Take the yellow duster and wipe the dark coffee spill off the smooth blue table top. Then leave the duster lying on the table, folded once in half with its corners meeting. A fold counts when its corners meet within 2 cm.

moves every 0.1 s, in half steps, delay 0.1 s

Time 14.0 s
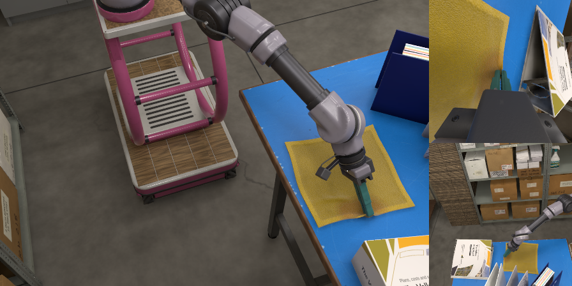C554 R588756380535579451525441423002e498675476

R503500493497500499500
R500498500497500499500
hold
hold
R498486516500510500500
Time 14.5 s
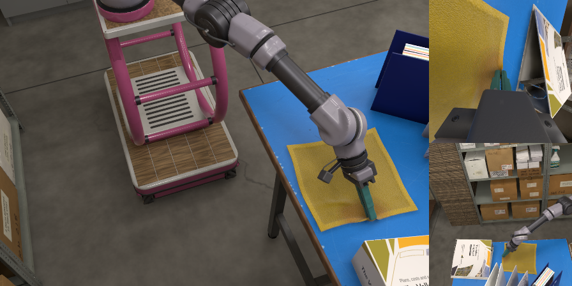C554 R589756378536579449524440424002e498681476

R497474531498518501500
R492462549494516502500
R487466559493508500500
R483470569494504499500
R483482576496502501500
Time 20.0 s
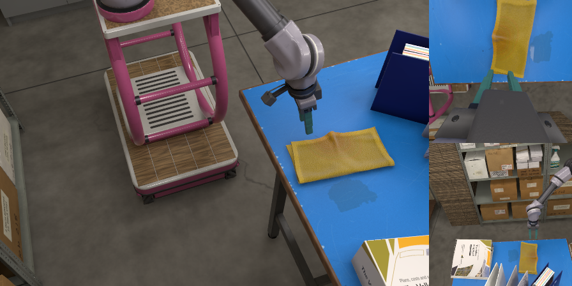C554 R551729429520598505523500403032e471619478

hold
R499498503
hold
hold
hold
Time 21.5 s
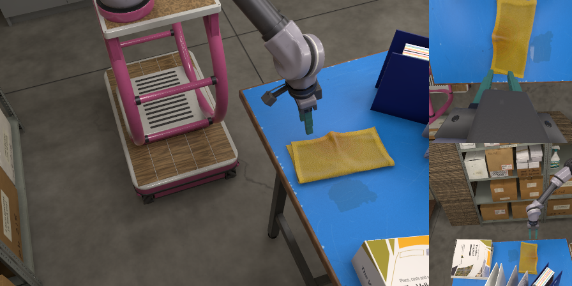C554 R551729429520598505523500403032e471619478

done
